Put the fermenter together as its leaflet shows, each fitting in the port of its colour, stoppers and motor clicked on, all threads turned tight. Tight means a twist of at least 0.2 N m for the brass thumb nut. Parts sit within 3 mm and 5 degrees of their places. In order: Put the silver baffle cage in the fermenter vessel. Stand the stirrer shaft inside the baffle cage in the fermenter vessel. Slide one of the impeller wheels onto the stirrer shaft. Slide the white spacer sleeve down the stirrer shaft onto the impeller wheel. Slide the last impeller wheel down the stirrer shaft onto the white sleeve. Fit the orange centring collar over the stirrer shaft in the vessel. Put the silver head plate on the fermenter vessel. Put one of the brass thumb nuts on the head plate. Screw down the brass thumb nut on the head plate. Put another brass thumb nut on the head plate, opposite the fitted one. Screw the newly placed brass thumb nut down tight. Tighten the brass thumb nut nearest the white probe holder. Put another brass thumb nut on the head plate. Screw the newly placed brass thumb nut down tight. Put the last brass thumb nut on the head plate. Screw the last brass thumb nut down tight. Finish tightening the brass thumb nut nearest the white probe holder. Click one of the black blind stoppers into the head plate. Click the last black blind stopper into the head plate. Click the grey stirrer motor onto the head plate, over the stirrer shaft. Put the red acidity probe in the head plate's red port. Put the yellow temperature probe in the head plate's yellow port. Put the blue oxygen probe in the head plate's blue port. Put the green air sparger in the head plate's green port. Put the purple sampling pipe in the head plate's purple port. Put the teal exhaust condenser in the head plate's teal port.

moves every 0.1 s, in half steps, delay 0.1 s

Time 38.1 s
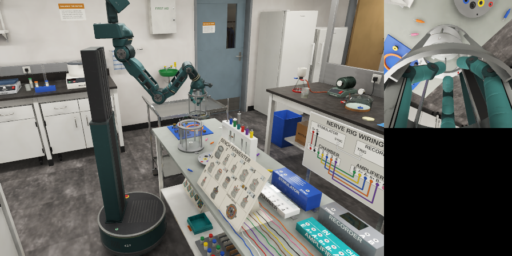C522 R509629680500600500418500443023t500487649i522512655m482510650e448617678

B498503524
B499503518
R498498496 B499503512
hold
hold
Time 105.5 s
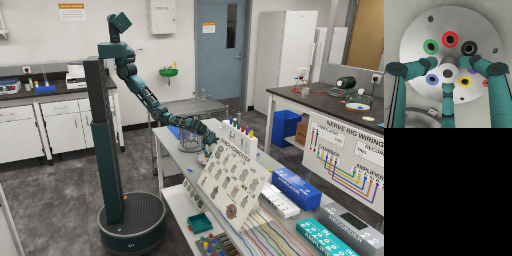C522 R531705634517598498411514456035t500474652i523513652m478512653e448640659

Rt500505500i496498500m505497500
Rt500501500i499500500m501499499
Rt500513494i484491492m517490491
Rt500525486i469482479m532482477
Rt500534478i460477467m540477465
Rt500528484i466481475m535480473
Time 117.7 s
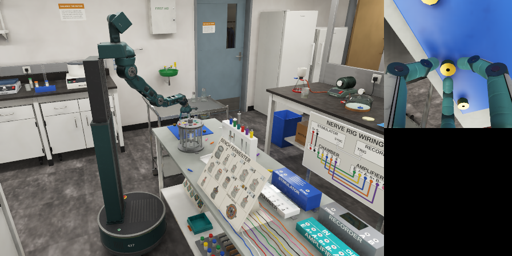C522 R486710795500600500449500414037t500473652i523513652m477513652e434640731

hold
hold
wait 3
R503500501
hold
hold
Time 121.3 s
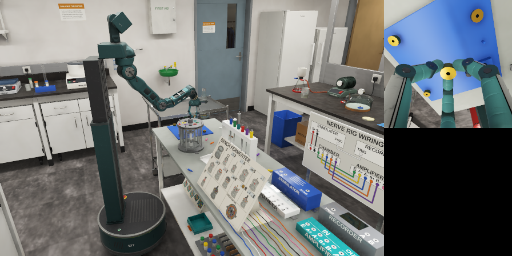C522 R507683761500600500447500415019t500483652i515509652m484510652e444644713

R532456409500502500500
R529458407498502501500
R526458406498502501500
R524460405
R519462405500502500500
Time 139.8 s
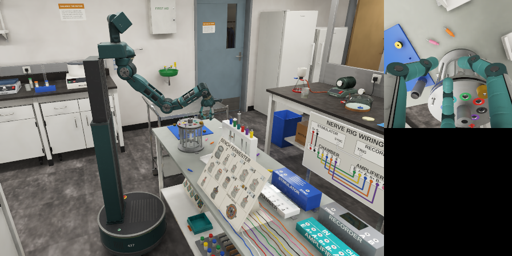C522 R530665703503600507451507413036t500474652i523513653m477513653e459635685

R524542593
R517546592497500499500
R505554590496500502500
R495558588
R485560585497500499500
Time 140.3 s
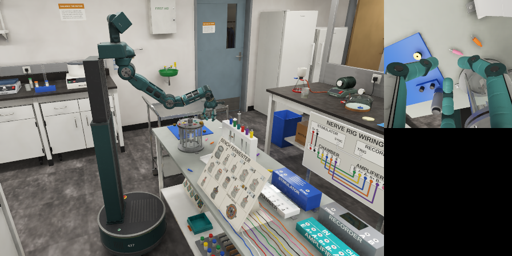C522 R533678727501600503451503413036t500474652i523513653m477513653e460633698

R478564579497500499500
R471566575496500502500
R467566571
R466562560497500499500
R470558543
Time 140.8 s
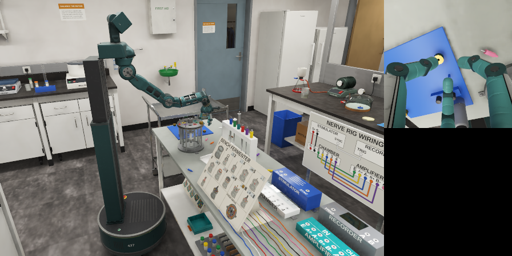C522 R526695747500600500451500413036t500474652i523513653m477513653e455636708

R481546525500500500500
R491532509
R499516503
hold
R500500500
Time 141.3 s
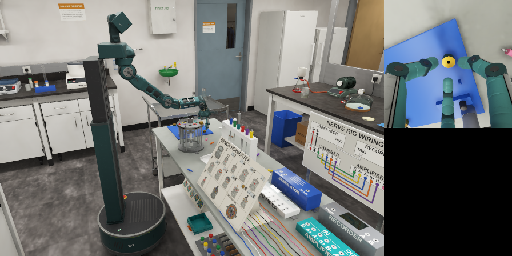C522 R523703750500600500451500413036t500474652i523513653m477513653e454636710

hold
Rt500498500i502501500m498501500
R500510500
R499520498
R500530500
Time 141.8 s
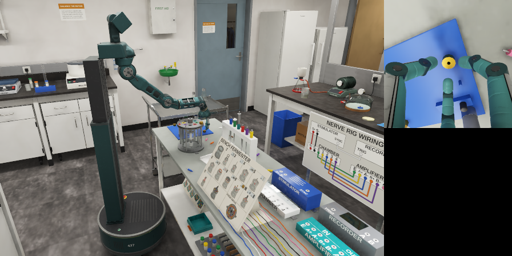C522 R523705750500600500451500413040t500472652i525514653m476514653e454636710

R500534500
R500528500
R500516500
R500508500
hold
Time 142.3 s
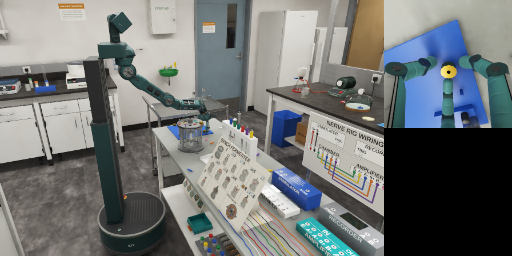C522 R523711750500600500451500413040t500472652i525514653m475514653e456634711

hold
hold
hold
R499500498
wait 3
Rt500505500i495497500m505497500
hold
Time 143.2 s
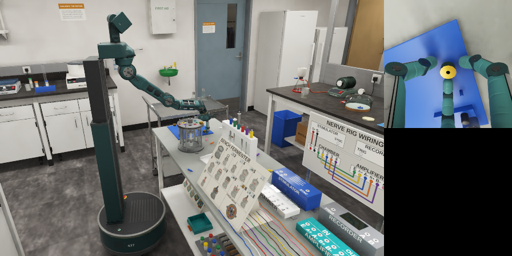C522 R523711750500600500451500413039t500473652i524514653m476514653e456634711

Rm505497500
Rt500505500i495497499m505497499
Ri495497500m505497500
Rt500505500i495497500m505497500
Rt500505500i498499500m504498500
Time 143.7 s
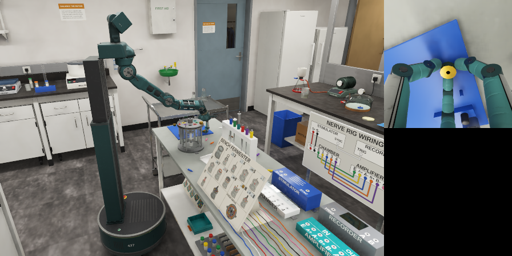C522 R523711750500600500451500413023t500480652i518510653m483510653e456634711

Rt500502500i500500499m500500499
Rt500504498i492496496m507496496
Rt500509495i486492493m513492493
Rt500513493i482489490m518490490
Rt500512494i483490491
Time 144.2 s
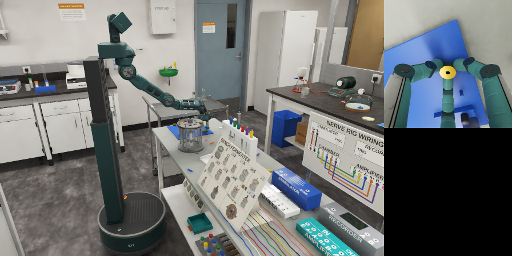C522 R523711750500600500451500413020t500482652i516509652m484509652e456634711

R500492500
R500478500
R500470500
R500470500
R499480498
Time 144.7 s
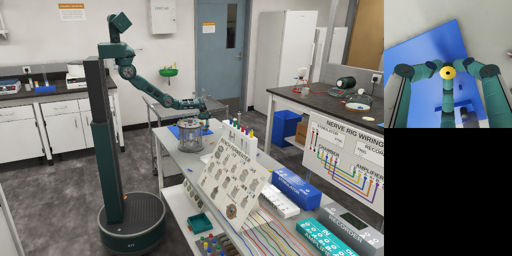C522 R523706750500600500451500413019t500482652i516509652m484509652e454636710

R500494500
R500502500
hold
hold
R500496500
R500486500e498486501
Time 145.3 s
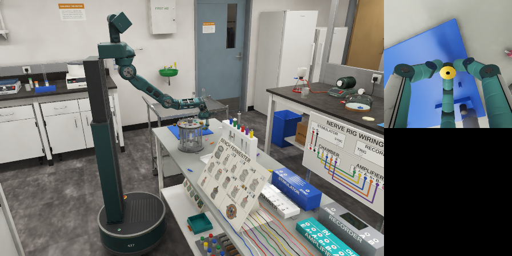C522 R523706750500600500451500413019t500482652i516509652m484509652e454637710

R500470500e500470500
R500456500e498460501
R500446500e497462499
R497454499e497462499
R499458498e498460501
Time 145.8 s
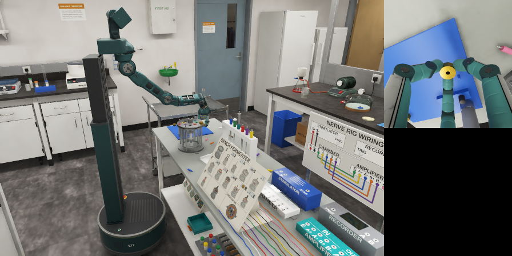C522 R523695750500600500451500413019t500482652i516509652m484509652e453628710

R500460500e500458500
R502460499e501458502
R500458500e500458500
R500458500e500458500
R500458500e500458500
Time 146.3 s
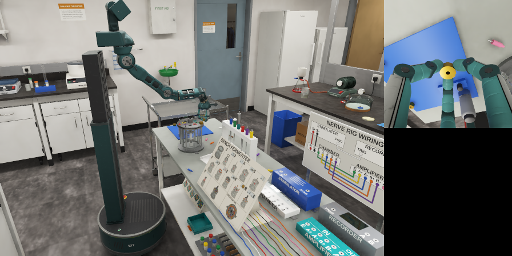C522 R523684750500600500451500413019t500482652i516509652m484509652e453616710

R500462500e501458502
R500470500e501456502
R500486500i484492492e501470502
hold
Ri484492492
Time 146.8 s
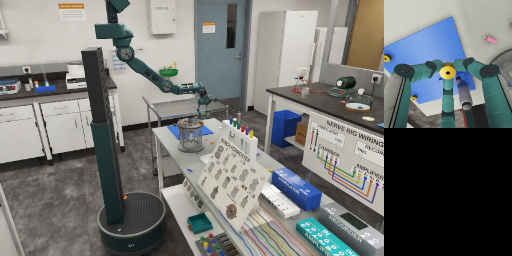C522 R523678750500600500451500413019t500482652i516509652m484509652e454608710

R500498500i483492491
Ri483492491
Ri483492491m517491491
R492488493i483492491
R484474481i483492491
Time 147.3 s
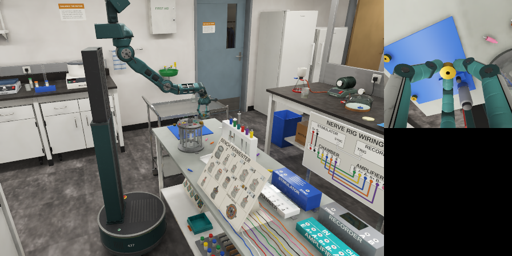C522 R522677749500600500451500413019t500482652i516509652m484509652e453609710

R469460462500498500500i483492491
R454450444500496500500i483492491
R442448434498496501500i483492491
R438450430498496501500i483492491
R437456428i483492491
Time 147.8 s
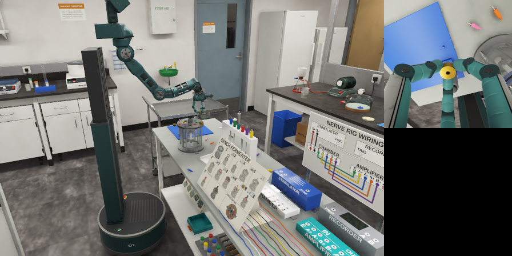C522 R510664735501600500454500411019t500482652i516509652m485509652e440622700

R437460428499498503500i483492491
R435466424i483492491
R435472423i483492491
R432480422i483492491
R432486422i483492491
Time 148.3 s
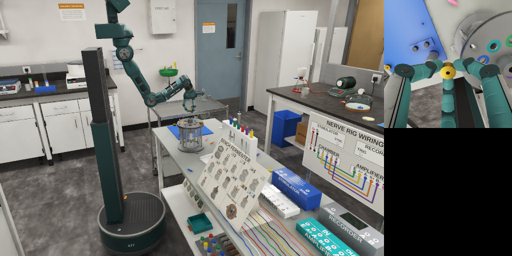C522 R493656715501600500454500411019t500482652i516509652m485509652e427629691

R432494422499502503500i483492491
R435500424499504503500i483492492
R447506439499506503500i483492492
R463512455i483493492
R480516476i483493491
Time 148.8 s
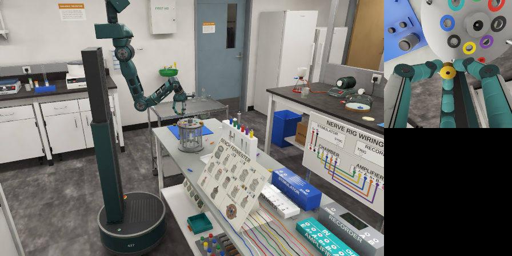C522 R478656698500600500451500413019t500482652i516509652m484509652e413633686

R494518492i483493491
R500514500i483493491
Ri483493491
Rt500512494i483493491
Ri483493491
Ri483493491
Ri483493491
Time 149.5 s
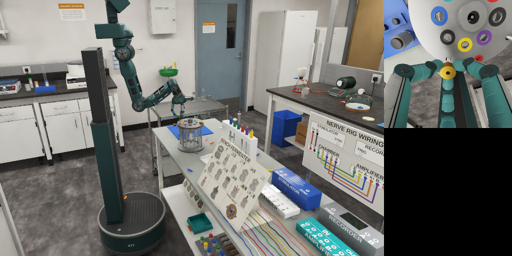C522 R477659696500600500451499413019t500482652i516509652m484509652e412634686

R502502499i483493491
R502510499i483493491
R502516499499502498500i483493491m517491491
R502518499i483493491m517491491
R500518500500500500500i483493491m517491491
R498518501i483493491m517491491
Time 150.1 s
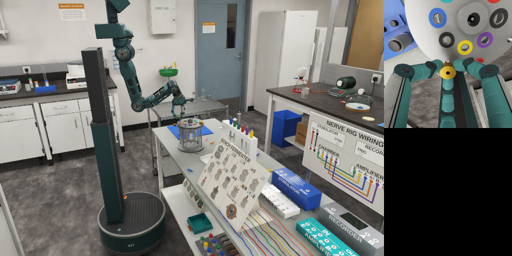C522 R478662696500600499451499413019t500482652i516509652m484509652e410634686

R500516500i483493491m517491491
R500512500i483493491
R500506500i483493491m517491491
Ri483493491
Ri483493492
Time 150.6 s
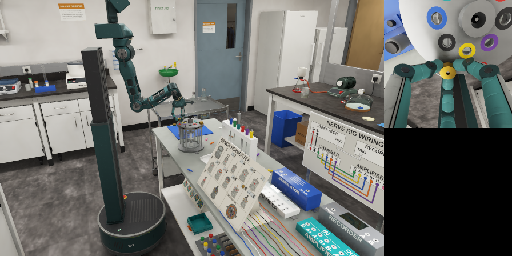C522 R477665696500600499451499413019t500482652i516509652m484509652e409634686

Ri483493491
Ri483493491
Rt500507497i489496495m511494495
Rt500501499i498499499m502499499
Rt500499500i501500500m499500500
Rt500499500i501501500m499501500
Rt500498500i501501500m498501500
Rt500498500i502501500m498501500
Rt500494500i505503500m495503500
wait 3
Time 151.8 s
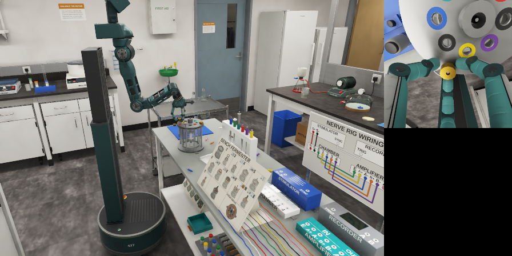C522 R478665696500600499451499413034t500475652i522513653m478513653e409634686

hold
R500498500
R500498500505500497500t500499501
R499498498515502491500
R492498493521502488500
R481498489514502493500
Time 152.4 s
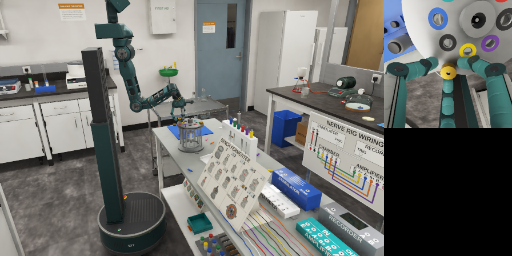C522 R477665696504600506450508414036t500473653i523513653m477513653e405635685

R484498481
R502500466
R520502468t500503499
R529502500t500508498
R529500528500500500500t500509497
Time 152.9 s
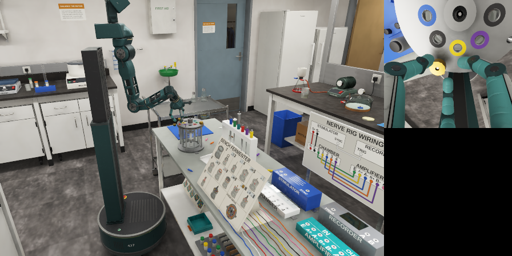C522 R478665691506599511450513414039t500469654i523513653m477513653e407635684

R528498544
R514498544t500500499
R489500532t500498501
R462502513m508495498
R447502501
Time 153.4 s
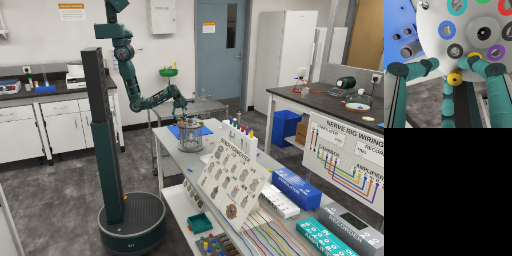C522 R479665700507599511450513414037t500474652i523513653m476514653e405635686

R453500489m501499500
R477502471i494496498
R508500461i491495497
R527500454
R535502466i499499500
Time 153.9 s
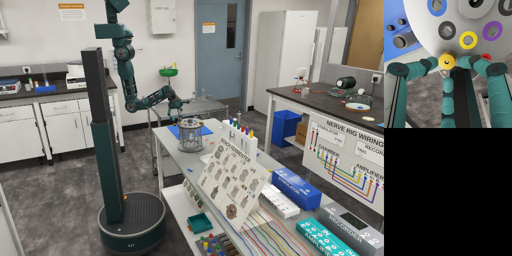C522 R474664694507599512451513414038t500470654i522513652m478513653e403635685

R536502496t500507498
R530502526t500508498i501501501
R525498543t500503499
R513498547
R489500534t500499500m506496498
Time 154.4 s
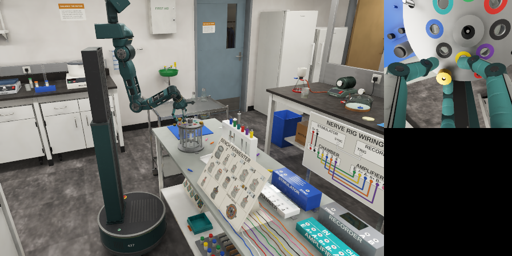C522 R481665697506599511450512414040t500475652i523513653m471517654e409634685

R463502515m508495497
R447502501
R452500487m501500500
R476502472i494496498
R508500461i491495497m499501501
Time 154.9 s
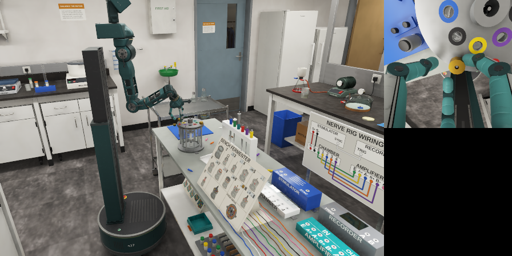C522 R473665698507599511450513414040t500474652i528516654m478513652e400635686

R527500454
R535502466i499499500
R536502496
R530500526t500508498i501501501
R527498543t500503499
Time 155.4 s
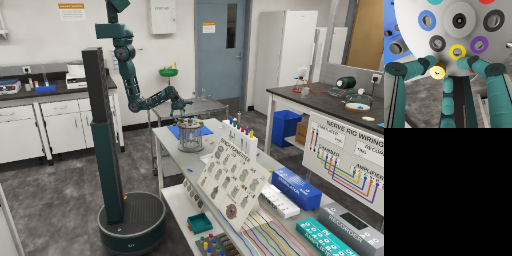C522 R480665693506599511450513414036t500473653i522513652m477513653e408634684

R513498547m502499499
R487500533t500499500m507496498
R462502513m509495497
R447502501m504498499
R453500489m501500500
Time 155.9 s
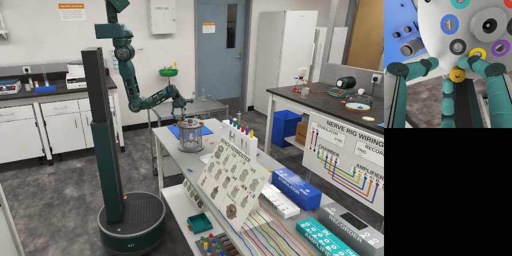C522 R477665700507599510450513414038t500474652i526515654m478513652e402635686

R477502471i494496498
R507500459i491495497
R525500455
R536502468i499499500
R536502496t500507498
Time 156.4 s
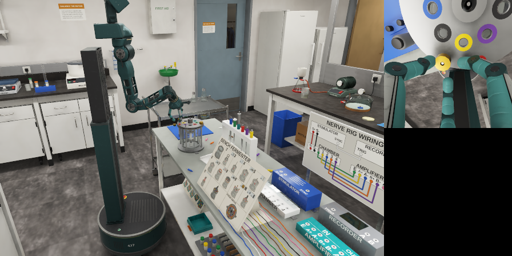C522 R476665693507599511451513414039t500467654i522513652m478513652e405635684

R530502526t500508498
R527498543t500503499i501500500
R515498546t500500501
R489500534t500499501
R463502515m509495498
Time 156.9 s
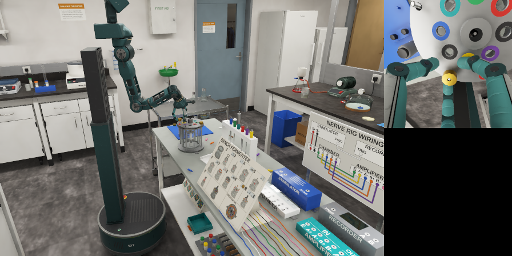C522 R481665699506599511450513414039t500474652i523513652m472516654e407635685

R447502501m504498499
R452500487m501500500
R476502472i494496499
R508500461i491495498
R527500454
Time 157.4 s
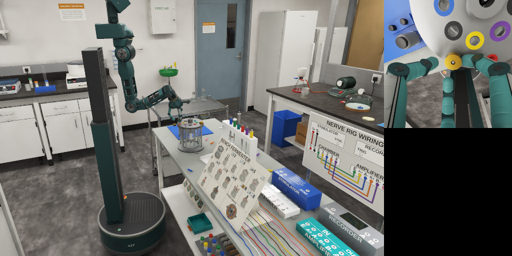C522 R473665696507599511450513414037t500474653i525514653m478513652e402635686

R529502468i499499499
R520502504t500506498
R506502531t500508497i501501500
R497498526t500504498
Rt500501500
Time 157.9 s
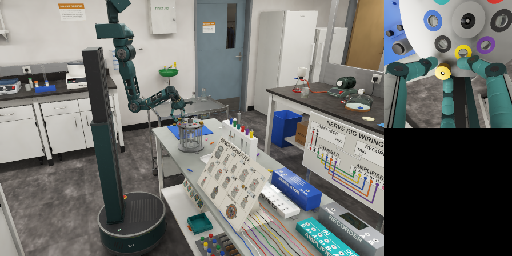C522 R478665696506599511450513414035t500475652i522513652m478513653e405635685

Rt500499501
hold
Rt500499500
hold
R501500497
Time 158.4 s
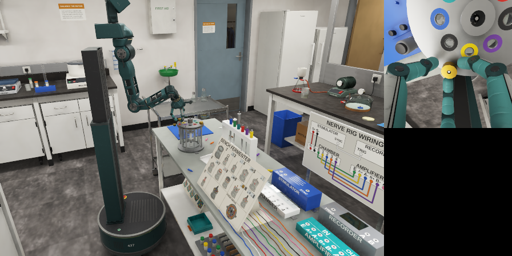C522 R478665696506599511450513414035t500474652i523513652m478513653e404635685

hold
hold
R513500494
R524500491
R528500509
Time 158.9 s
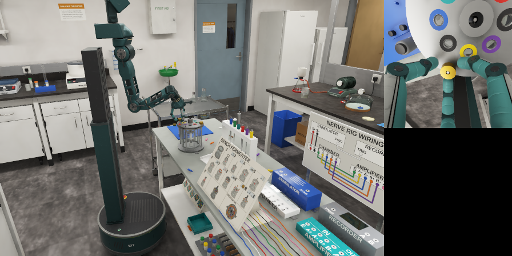C522 R479665696506599511450513414036t500474652i523513652m477513653e407635685

R525500530
R498500529
R469500515499500498500m509495497
R449502504m508496497
R447500496m502499499
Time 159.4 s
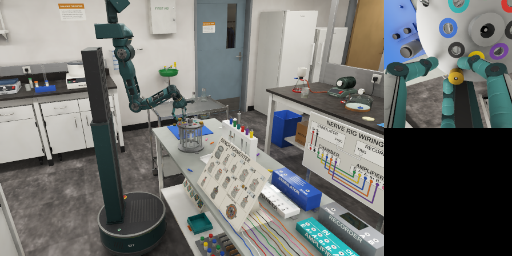C522 R478665700507599510450512414037t500474652i523514652m477513652e403635686

R470502479m499500500
R500502462i492495498m498501501
R522500454i493496498
R531500459i498499499
R536502487i500500501
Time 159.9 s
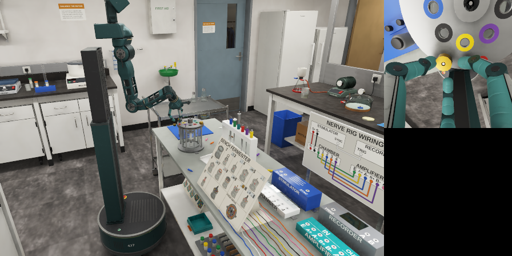C522 R475665693507599511451513414040t500467654i522513652m477513652e405635685

R532502520t500509498i501501501
R527498543t500505499
R520498548t500501500
R498500538m506497499
R469500519m509495498
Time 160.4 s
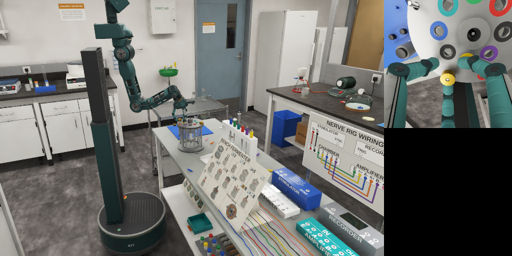C522 R482665699506599511451512414040t500475652i523513653m470517654e408634685

R449502504t500499500m507496498
R448500493m502499499
R468502475
R497502461i492495497m499501500
R523502456i494496497
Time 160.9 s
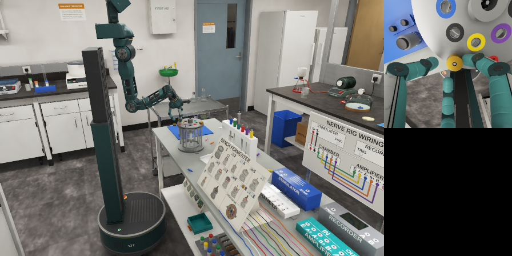C522 R473665696507599511451513414037t500474652i525514653m478513652e401635686

R532502460i498499499
R536502487
R531502519t500508498i501501501
R528498540
R520498548t500501500
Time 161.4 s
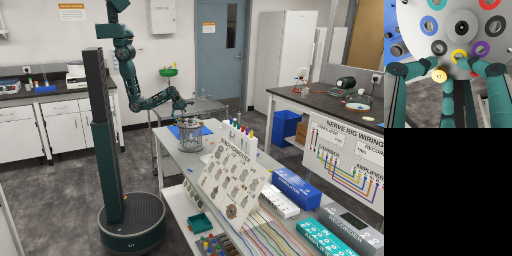C522 R481666694506599510451512414038t500474652i522513652m475515653e408634685

R496500539
R470502521t500499500m509495498
R452502505t500499500m507496498
R448500493m502499500
R468502475
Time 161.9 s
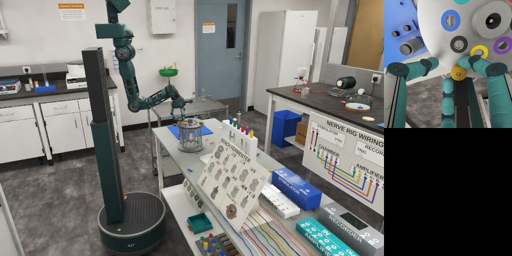C522 R476665700508599510451512414040t500474652i529517654m478512652e401635686

R497502461i491495498m499501501
R521502455i493496498
R532500460i498499499
R536502487t500506499
R533502518t500508498i501501501
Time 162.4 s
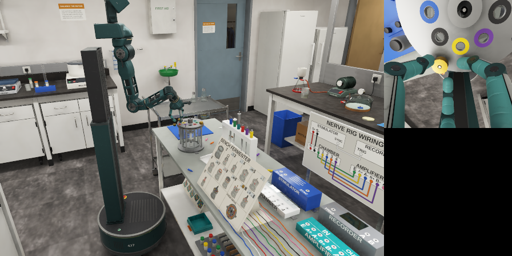C522 R478665692507599511451513414038t500469654i521512652m478513653e406635684

R528500540
R522498547t500501500
R497498537t500499500m507496497
R469500519m510494496
R450502506t500499500m508495497
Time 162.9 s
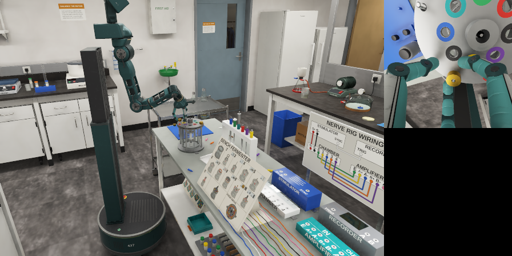C522 R480665700506599510450512414038t500474652i523513653m475514653e406635686

R449500495m502499500
R468502475i496498498m499501501
R496504460i492495497
R521502455i493496497
R532500460i498499499
